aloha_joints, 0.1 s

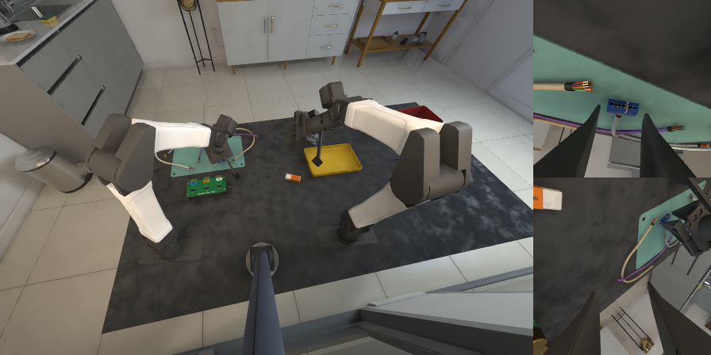R joints 10 -6 116 35 56 15, 364 -139 146, 37 64 -68, -23 77 60, 52. L joints 31 15 114 27 121 49, 421 153 24, 56 27 -78, -43 91 0, 45. Camera -90 -6 633, 55 -5 -83, -8 -100 0
[0.541, 0.261, 1.992, 0.474, 2.116, 0.862, 0.60, 0.176, -0.104, 2.021, 0.614, 0.973, 0.270, 0.69]

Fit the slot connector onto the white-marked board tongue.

[0.544, 0.272, 2.018, 0.416, 2.124, 0.878, 0.60, 0.176, -0.103, 2.022, 0.613, 0.971, 0.271, 0.69]
